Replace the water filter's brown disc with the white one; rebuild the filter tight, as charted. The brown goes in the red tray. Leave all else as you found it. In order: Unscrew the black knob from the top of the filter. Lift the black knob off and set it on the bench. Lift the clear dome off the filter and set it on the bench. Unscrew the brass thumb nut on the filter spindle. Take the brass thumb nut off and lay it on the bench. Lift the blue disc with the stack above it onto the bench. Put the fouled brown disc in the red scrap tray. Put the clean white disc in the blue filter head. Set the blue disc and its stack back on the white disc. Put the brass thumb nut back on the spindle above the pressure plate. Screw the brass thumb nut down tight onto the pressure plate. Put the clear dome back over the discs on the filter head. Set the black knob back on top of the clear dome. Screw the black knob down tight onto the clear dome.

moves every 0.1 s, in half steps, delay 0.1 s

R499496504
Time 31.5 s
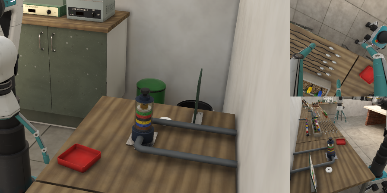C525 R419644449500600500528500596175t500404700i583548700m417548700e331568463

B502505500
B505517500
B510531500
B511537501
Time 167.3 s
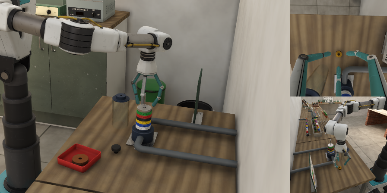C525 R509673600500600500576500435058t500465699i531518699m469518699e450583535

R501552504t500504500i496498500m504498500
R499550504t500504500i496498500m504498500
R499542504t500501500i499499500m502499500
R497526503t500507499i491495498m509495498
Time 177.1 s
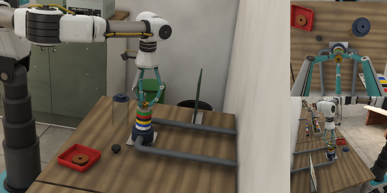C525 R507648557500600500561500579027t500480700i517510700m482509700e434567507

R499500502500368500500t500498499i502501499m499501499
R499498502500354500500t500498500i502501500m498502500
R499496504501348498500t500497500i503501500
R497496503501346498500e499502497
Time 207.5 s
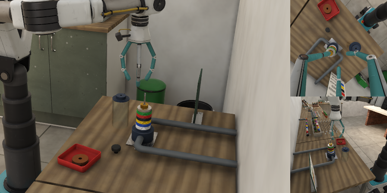C525 R496628570501600500477500597073t500456699i537521699m463522699e433559507

R420576593499396502500m496502500
R447598562499430502500
R471592535e509542505
R487562514500486500500
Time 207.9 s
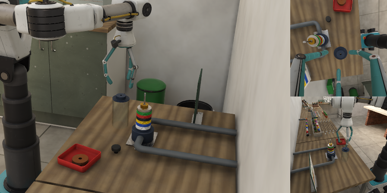C525 R485643582501600500434501575081t500453699i541523699m459524699e435565509

R494530504
hold
hold
hold
hold
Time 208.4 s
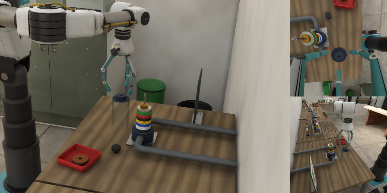C525 R485645582501600500433500575081t500453699i541523699m459524699e435567509

hold
hold
R500498500
hold
hold
R497498503
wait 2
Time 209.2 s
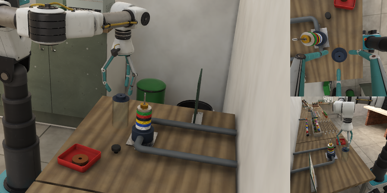C525 R485645582501600500434500575081t500453699i541523699m459524699e435567508

R498516506
R497536508
R497556508
R498562506
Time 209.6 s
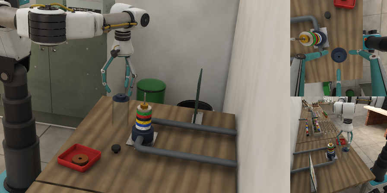C525 R484650583501600500434500575081t500453699i541523699m459524699e436569509

R497554503
R497538501
R499520504
R499508502
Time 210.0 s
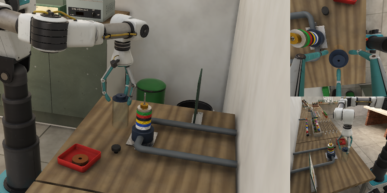C525 R484658583500600500434500575081t500453699i541523699m459524699e436573509

hold
hold
hold
Rt500505500i496498500m504497500
hold
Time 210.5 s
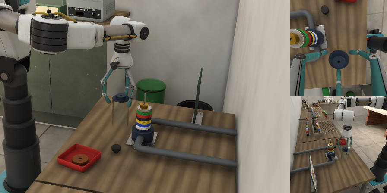C525 R484658583501600500434500575080t500453699i540523699m460523699e436573509

Rt500505500i496497500m504497500
Rt500505500i496497500m504498500
Rt500505500i496498500m504498500
Rt500505500i496498500m504498500
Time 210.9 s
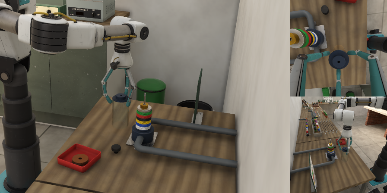C525 R484658583501600500434500575067t500461699i535520699m466520699e436573509

Rt500500501i500501500m504498500
Rt500501500i499499500m501500500
Rt500508498i490494498m509495498
Rt500515497i481489496m518490496
Rt500519496i475486494m524486494
Rm524486494
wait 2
R497490503
R497482503
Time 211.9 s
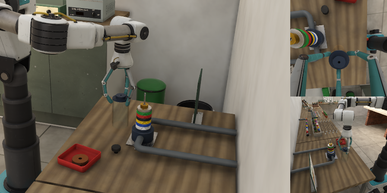C525 R484658583501600500434500575062t500463699i534520699m468519699e436573509

R499476504
R499472502
R499466502
R499458502
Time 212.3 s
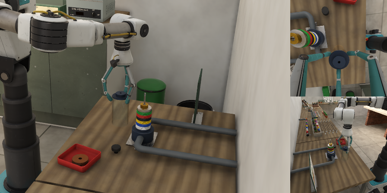C525 R484655583501600500434500575062t500463699i534520699m468519699e436572509

R499434502500498500500
R499408502500496500500
R503382499500492500500
R503368497500486500500
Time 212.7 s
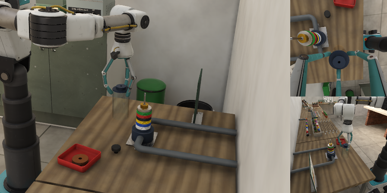C525 R485641582501600500432500573062t500463699i534520699m468519699e435566508

R507362492500476500500
R513362487500464500500e489436501
R520364479500442500500t500516497i476488494m524487494
R527372469499422502500
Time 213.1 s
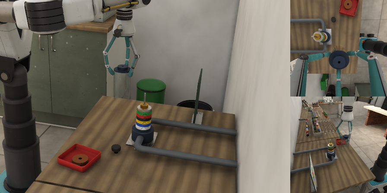C525 R487619580501600501420500560062t500463699i534520699m468519699e434555509

R534392461500400500500
R542418453500386500500
R545448448500376500500
R546472446498372499500
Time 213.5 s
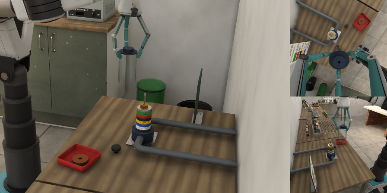C525 R492605574500600501401500512062t500463699i533520699m468519699e433551509

R547488449498372499500
R547496449499372497500
R547502449501372498500
R543506449501376498500
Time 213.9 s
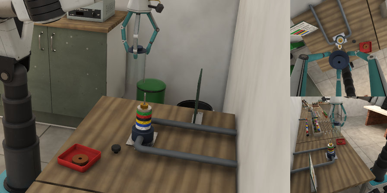C525 R501603563499600501423500436062t500463699i533520699m468519699e434552510

R536518457498396499500
R527524469498420499500
R516522484498450499500
hold
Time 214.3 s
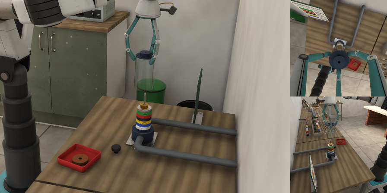C525 R507607557499600500464500407062t500463699i533520699m468519699e435555510

hold
hold
hold
hold
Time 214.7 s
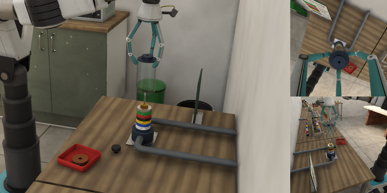C525 R507607557499600500467500405062t500464699i533520699m468519699e435555510

hold
Ri475488494m525488494
R496496505
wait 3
R499520504
R499544504
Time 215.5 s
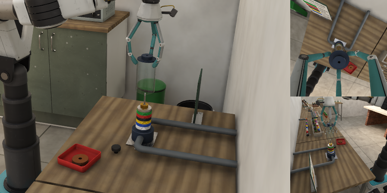C525 R507609557499600500467500405062t500464699i533520699m468519699e435555510

R497568503e496528488
R497578501e494536485
R497582501e496538488
R497586503
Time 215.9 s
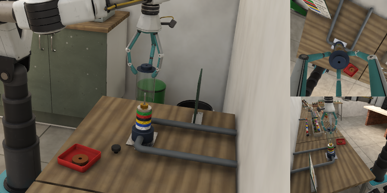C525 R507620557499600500467500405062t500464699i533520699m468519699e434560508

R499586504
R499584504
R499570504
R497554503
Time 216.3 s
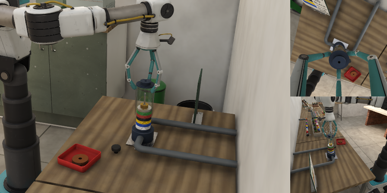C525 R507634557499600500467500405062t500464699i533520699m468519699e434567507

R497540503
R497532501
R499528502
R499526504
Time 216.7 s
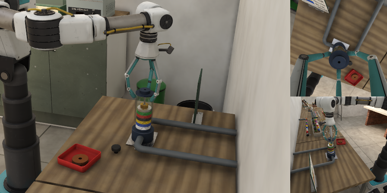C525 R507641557499600500467500406062t500464699i533520699m468519699e434571507

R499526504
R497524503
R497516501
hold
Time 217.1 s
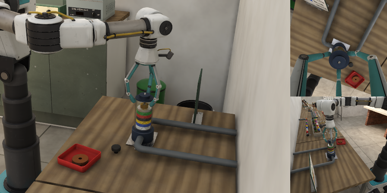C525 R507645557499600500467500406062t500464699i533520699m468519699e434573507

hold
R499498504
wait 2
Rt500508499i487494498m513494498
Rt500501500i500500501m500500501
Rt500499500i501500500m499500500
Rt500498500i501501500m499501500
Rt500498500i501501500m499501500
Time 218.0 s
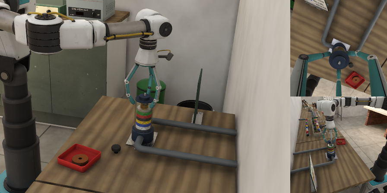C525 R507646557499600500467500405068t500461699i536522700m465521700e434573507

Rt500497500i502501500m498501500
Rt500495500i504502500m496502500
Ri503501500
hold
hold
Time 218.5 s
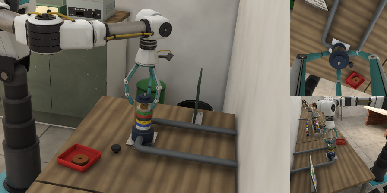C525 R507646557499600500467500405075t500456699i539523700m462522700e434573507

R499488502
R499472502t500499501
R499448502
R497426503
R483412488500480500500
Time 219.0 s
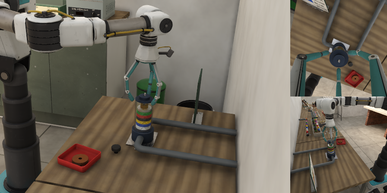C525 R507638557499600500468500405076t500455700i539523700m462522700e434570507

R459412460500444500500
R433432430500408500500
R414462411500382500500
R410506406500376500500
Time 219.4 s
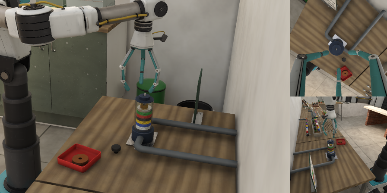C525 R498628548500600500508500400076t500455700i539523700m462522700e425565498

R416554412499380502500
R430600427499400502500
R448632448499424502500e440556460
R466650469499450502500e458558475
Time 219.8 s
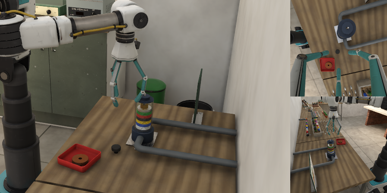C525 R486641534500600500563500423076t500455700i539523700m462522700e411572487

R478654484500470500500e475556487
R487642494500484500500e485556495
R492618497
R496582501
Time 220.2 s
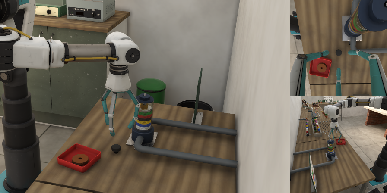C525 R484665532499600500573501432076t500455700i539523700m462522700e409581486

hold
R499516504
hold
hold
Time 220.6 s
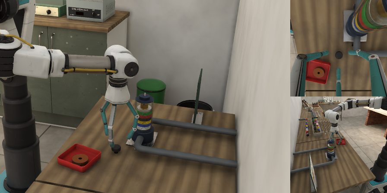C525 R483671532499600500573500432076t500455700i539523700m462522700e409583487

hold
R501510503t500503500i498498500m502498500
R501526503t500509500i493496500m507495500
R501538503t500512500i490494500m510494500
R501542503t500511500i489494500m510494500
